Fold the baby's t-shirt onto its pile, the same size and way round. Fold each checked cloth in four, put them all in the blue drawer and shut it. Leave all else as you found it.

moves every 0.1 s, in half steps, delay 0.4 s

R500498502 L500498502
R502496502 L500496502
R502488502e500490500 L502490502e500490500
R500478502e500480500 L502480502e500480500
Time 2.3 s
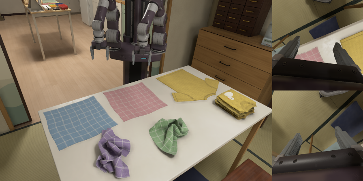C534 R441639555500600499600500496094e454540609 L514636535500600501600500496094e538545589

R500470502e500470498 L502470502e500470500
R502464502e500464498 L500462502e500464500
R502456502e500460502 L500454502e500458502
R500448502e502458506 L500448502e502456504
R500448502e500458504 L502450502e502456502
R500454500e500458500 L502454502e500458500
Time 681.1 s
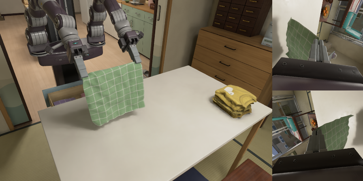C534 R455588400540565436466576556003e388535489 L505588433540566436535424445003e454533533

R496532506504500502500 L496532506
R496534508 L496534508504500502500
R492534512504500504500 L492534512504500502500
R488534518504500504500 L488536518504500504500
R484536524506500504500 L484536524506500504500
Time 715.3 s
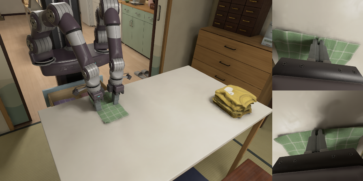C534 R456659440508600504447500585005e419545461 L476659455494600496553500415005e469542491

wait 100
R498498502 L500498502
R498488502 L500488502
R500470502 L500472500
R500456502 L498456502
R498446502 L498446502
R500440500 L500440500
R500436500 L502436500
R500434500 L500434500
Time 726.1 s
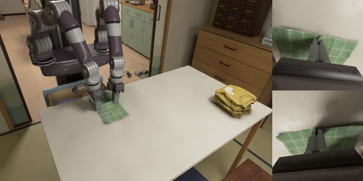C534 R456655440507600505447500585005e418543462 L476655455494600496553500415005e468540492

R500434500 L500434500
R502438500 L500438500
R502446500 L500446500
R500454500 L500454500
R498466500 L500466500
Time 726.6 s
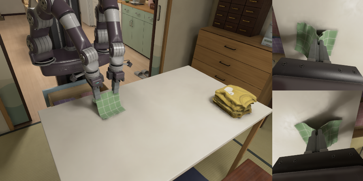C534 R456638440508600505447500585005e412534467 L476638455494600496553500415005e466531501

R500478502 L500478500
R500490502
hold
R498498500 L498498502
L498498502
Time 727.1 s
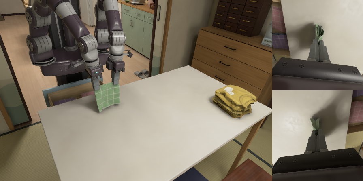C534 R456626440507600505447500585005e407528470 L476626455494600496553500415005e464525508

hold
hold
hold
L500500502
hold
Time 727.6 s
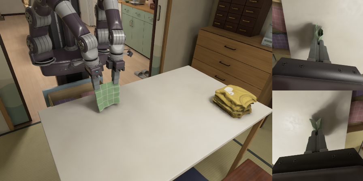C534 R456625440507600505447500585005e407528471 L476625455494600496553500415005e464524508

hold
hold
hold
hold
hold
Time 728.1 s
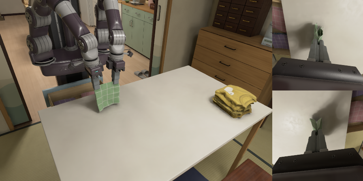C534 R456625440507600505447500585005e407528471 L477625455494600496553500415005e464525508

hold
hold
hold
hold
hold
hold
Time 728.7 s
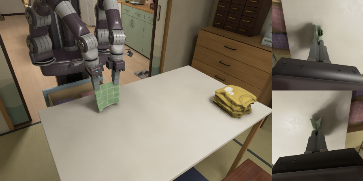C534 R456625440507600505447500585005e407528471 L477625455494600496553500415005e464525508

hold
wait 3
B494501500
B484502500
B473503500
B463504500
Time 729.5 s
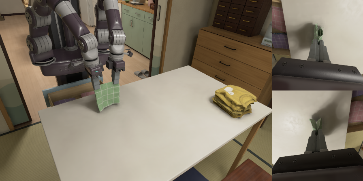C534 R456625440507600505447500585005e407528471 L477625455494600496553500415005e464525508

B454505500
L498498502 B446506500
B441507500
B437507500
B435507500
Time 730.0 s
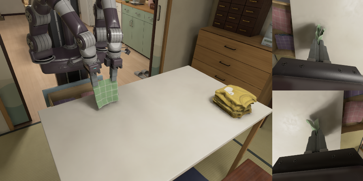C534 R452625449507600505447500585005e402527481 L472625465494600497553500415005e459524518

B435507500
B437507500
B441507500
B448506499
B456505499
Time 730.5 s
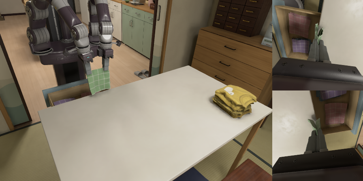C534 R437625479507600505447500585005e388528510 L457625494494600497553500415005e445525548

B464504500
B474503501
B485502500
hold
hold
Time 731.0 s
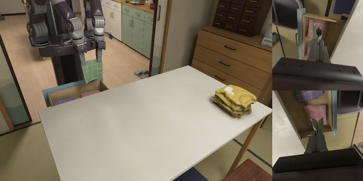C534 R424625507507600505447500585005e374528538 L444625522494600496553500415005e431525575

B500500500
hold
hold
hold
hold
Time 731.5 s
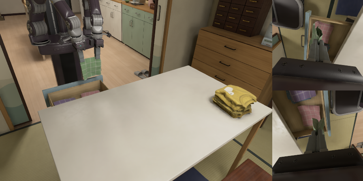C534 R421625513507600505447500585005e371528545 L441625528494600497553500415005e428525582

hold
hold
hold
hold
hold
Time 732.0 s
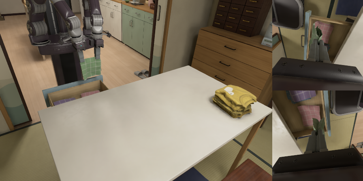C534 R421625514507600505447500585005e371528545 L441625529494600497553500415005e428525582

hold
hold
hold
hold
hold
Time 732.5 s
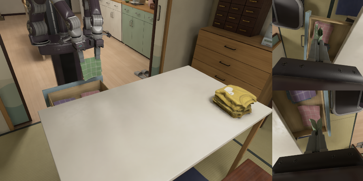C534 R421625514507600505447500585005e371528545 L441625529494600496553500415005e428525582

hold
hold
hold
hold
hold
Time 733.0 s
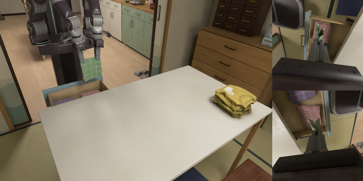C534 R421625514507600505447500585005e371528545 L441625529494600496553500415005e428525582

hold
hold
hold
hold
hold
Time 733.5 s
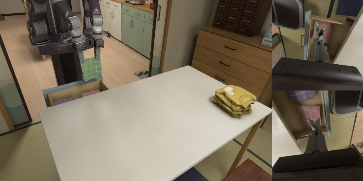C534 R421625514507600505447500585005e371528545 L441625529494600496553500415005e428525582

hold
hold
hold
hold
hold
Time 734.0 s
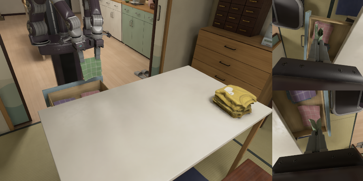C534 R421625514507600505447500585005e371528545 L441625529494600496553500415005e428525582

hold
hold
hold
R500500498 L500500498
R502504492 L502504492
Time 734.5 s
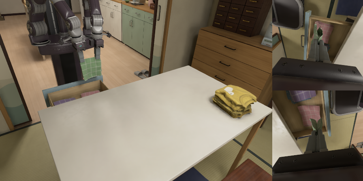C534 R421625514507600505447500585005e371528545 L441625529494600496553500415005e428525582

R504510482498500498500 L504510482498500498500
R506514474496500498500 L506512474496500498500
R508518470496500498500 L508518470496500498500
R510520464496500496500 L512520464496500496500
R510524460496500496500 L512524458494500496500
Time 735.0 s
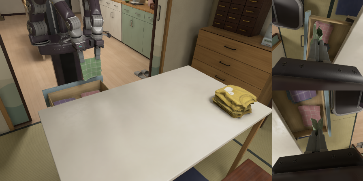C534 R421626513507600505447500585005e372528544 L441626528494600497553500415005e429525581

R512526456494500498500 L512528456494500496500
R514530454494502498500 L514530456494500496500
R516532452494502496500 L516530454494500496500
R516532454494500496500 L516530454494500496500
R514530456494500496500 L516530454494500496500
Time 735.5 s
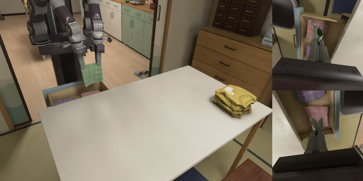C534 R424631503510600502447504584005e375533538 L444631518496600493553496415005e430531574

R514530460494500496500 L514530458494500496500
R512530462494500496500 L514530464494500498500
R512528470494500496500 L514528470494500498500
R512526476494500496500 L512526476494500496500
R510526480 L512524482
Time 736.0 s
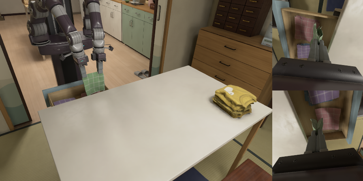C534 R428640490512599497447509585005e380542530 L448640505499599489552491415005e433541564

R510524484496500498500 L510524484496498498500
R510524486496500498500 L510524484496498498500
R508524486496500496500 L508524488496500498500
R506522490 L506522492496500498500
R502522496 L502522496
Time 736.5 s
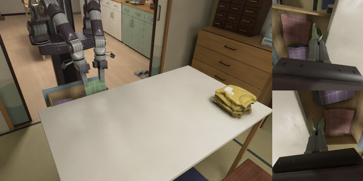C534 R431648482515599493447514584005e383551525 L452648497501599485552486416005e435549558

R498522502498500500500 L498522504498500498500
R494522510 L494522510
R490520516 L490520516
R486518520 L488520520
R486518522 L486518522
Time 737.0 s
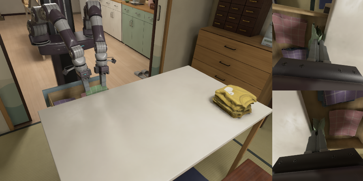C534 R434655478516598491448516584005e385557523 L454656493503598483553484417005e436555555

R486520524 L486518524502500502500
R484518526502500500500 L484520524
R482518528504500502500 L484520526502500502500
R482518526 L482518528504500502500
R482520526504500502500 L482518528504500502500
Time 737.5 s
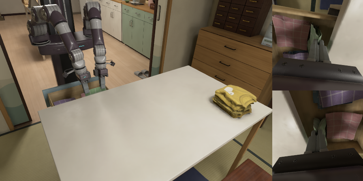C534 R431662482516598490448517584005e385558523 L451662497504598482552483417005e436556555

R484520526504500502500 L482520526504500502500
R484522528504500504500 L484524526504500502500
R484524526504500504500 L484524526504500502500
R482524526504500502500 L484524528504500502500
R482522526504500502500 L484522526504500504500
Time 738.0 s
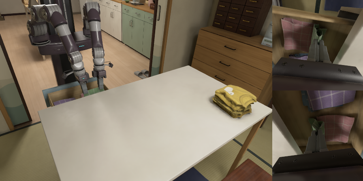C534 R427668489515599493447514584005e385558524 L447667504502599485553486416005e435557555

R486520524 L484520524
R486518522502500502500 L486518522502500502500
R486516522502500502500 L486518522504500502500
R486516522502500502500 L486518522
R486516520 L488516520
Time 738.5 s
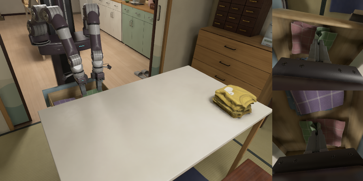C534 R422674496512599497447509584005e386560525 L443674511499599488553491416005e434559554

R488516520502500500500 L488514520502500500500
R488514520504500500500 L488514520502500502500
R490512516 L488512516
R490510512 L492510514
R492506510500500502500 L494508510502500500500
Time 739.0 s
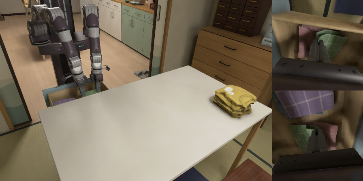C534 R419680502511599498447507585005e387562526 L439680517498600490553493416005e433561553

R496502508 L496504508
R498502504
hold
hold
hold
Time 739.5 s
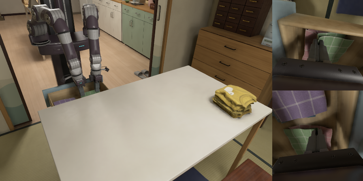C534 R416683506510599500447505585005e387564526 L437683520497600492553495415005e432563553

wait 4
R498498504 L498498504
R496498506 L496498506498500500500
R494500508498500498500 L494500510
R494502510 L494502512498502498500
R492502514496500498500 L494502512496502498500
R492502512 L494502512496500498500
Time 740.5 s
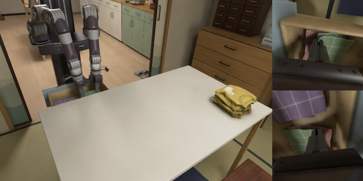C534 R416684506510600500447505585005e388564526 L437684521497600492553495415005e432563553

R494500510498500498500 L494500510
R496500508 L494500508
R498500504
hold
hold
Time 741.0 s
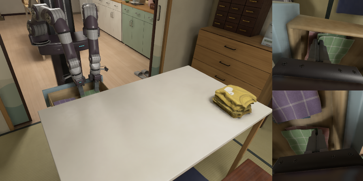C534 R415684508511599498447508585005e387563528 L435684524498599489552492415005e431562554

hold
R498498502500500500505 L498498502500500500505
R498496504502500502513 L498498504502500500513
R496496506504500502500 L498496506504500502500
R496496506504500502500 L496496506504500504500
R496494506504500502500 L496494506504500504500
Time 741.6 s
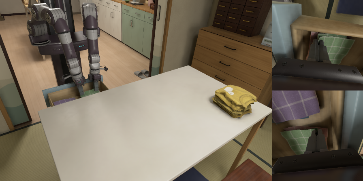C534 R414685509512599498447508585005e387563528 L435685524498599489552492415005e431562554

R496494508504500504500 L496494508504500502500
R496494508506500504500 L496494508504500502500
R494492508 L494492508504500502500
R496490506504500502500 L496490506504500502500
R496488506 L496488504
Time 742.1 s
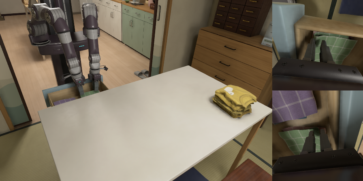C534 R413684511510600501447504585018e387563528 L434684526496600493553496415018e431562554

R498480502 L500480502
R500472498500500500503 L502472500500500502503
R500462494 L506462498
R502454490500500500503 L508454496
R500452490 L510454496
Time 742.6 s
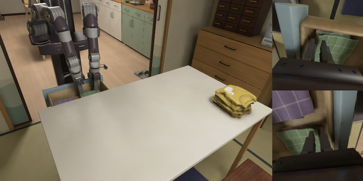C534 R413682512508600505447500585018e387561528 L433681527495600496553499415018e431560554

R498456488500500500504 L510456496502500500506
R496460486 L510458494
R492464484500500502508 L512464496500500498507
R486466480 L514466496500500498500
R480466476498500502510 L514464496502500498510
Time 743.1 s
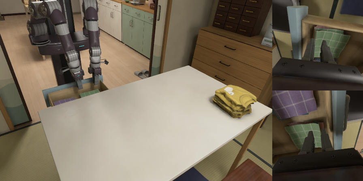C534 R413669509508600504447500585026e383552529 L436669526494600496553500415027e431551559

R474464472498500504500 L516464494502500498500
R470464470498500504511 L518466496502500498511
R468466468498500504500 L518466496502500498500
R466468466498500504511 L518466496502500496511
R466470466498500504500 L518468496
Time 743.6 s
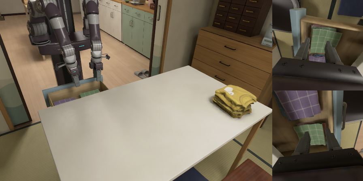C534 R409661504507600504447500585044e378546529 L439661524495600497553500415044e432546562

R466470468498500504509 L518470496502500496509
R468472470498500504500 L518474496
R470476472496500504507 L516476498502500498507
R474480476 L512480498
R478484480498500502500 L510484498500500498500
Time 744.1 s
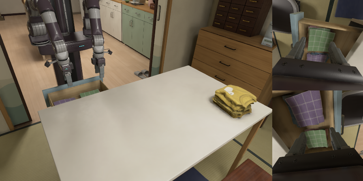C534 R400652494503600502447500585075e371541528 L444652523497600498553500415075e433541565

R484488488 L508488500
R490492492500500502500 L504492502500500498500
hold
R498498500498500502503 L500498500502500500503
hold
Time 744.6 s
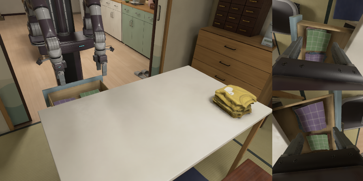C534 R393647487501600500447500585082e366538526 L448647522499600499553500415082e434539567

R500498502500500500500
hold
hold
L496502502500500500497
L490508500500500500491
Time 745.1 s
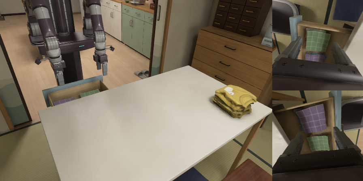C534 R392646487500600500447500585085e366538526 L448646522500600501553501415085e434539567

L482516500502500502500
L476522498502500502491
L470530496504500502500
L466536496504500504490
L462540496504500504500
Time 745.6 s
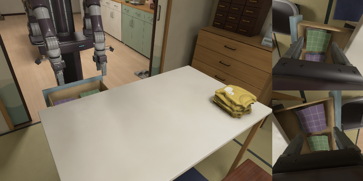C534 R392646487500600500447500585085e366538526 L447648521500600501553501415076e433539566

L462542496504500504490
L460546494504500504500
L460548496506500504491
L460548496
L464546496504500504493
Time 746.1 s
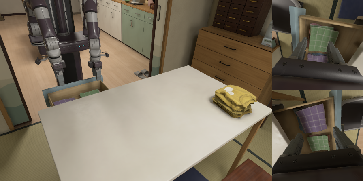C534 R392646487500600500447500585085e366538526 L437659520496600506553507415047e430548559

L468544498504500504500
L472542500502500502497
L480536502500500502500
L488532502
L494528502
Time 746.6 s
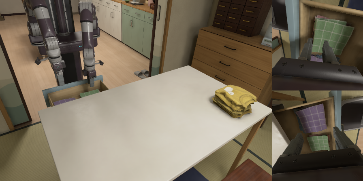C534 R392646487500600500447500585085e366538526 L427672518493599511552513416031e425559552

L496526504500500500500
L498524504
L498524504
L498522504
L500520504
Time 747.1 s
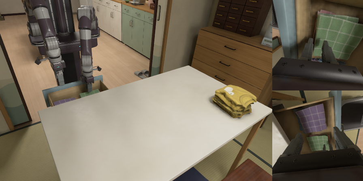C534 R392646487500600500447500585085e366538526 L424681518493599512552514416028e424565549

L500514504
L500508504
L500502502
hold
hold
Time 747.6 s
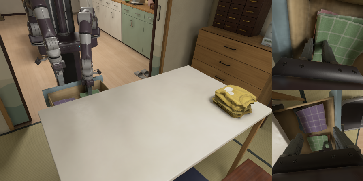C534 R392646487500600500447500585085e366538526 L423687519493599512552514416028e424570548

hold
L500498502500500500493
hold
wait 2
L498498504500500500494
hold
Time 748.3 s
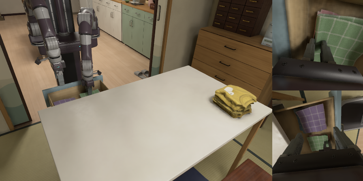C534 R392646487500600500447500585085e366538526 L423688519493599512552514416021e424571547

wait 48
L500498502500500500494
hold
hold
hold
L498498504500500500497
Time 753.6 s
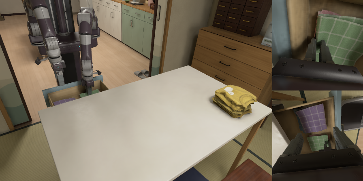C534 R392646487500600500447500585085e366538526 L423688519493599512552514416015e424571547

hold
L500500502500500500503
L500500502
L500498502500500500495
hold
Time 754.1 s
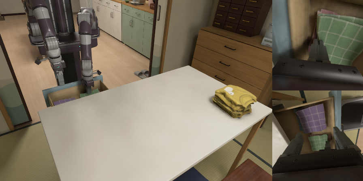C534 R392646487500600500447500585085e366538526 L423688520493599512552514416003e424571548

hold
hold
hold
hold
hold
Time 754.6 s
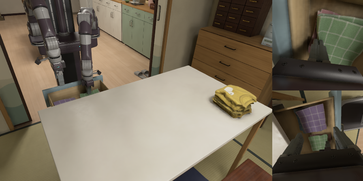C534 R392646487500600500447500585085e366538526 L423688520493599512552514416003e424571548

hold
L498502504504500504500
L496504508508500506500
L496504508510500506500
L496504508510500506500
L496504510510500508500
L496506510510500508500
L496506510512500506500
L498506508510500506500
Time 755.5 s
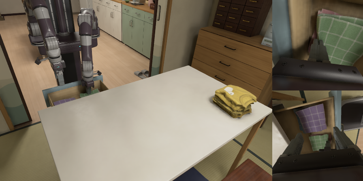C534 R392646487500600500447500585085e366538526 L422688520489598517552520417003e424573547

L498506508506500504500
hold
hold
hold
hold
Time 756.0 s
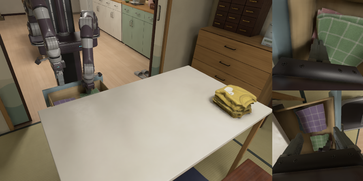C534 R392646487500600500447500585085e366538526 L422689522483595526550531419003e426578546

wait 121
L500498504
L502494502500500500510
L502496502500500500505
hold
L500498502500500500505
hold
hold
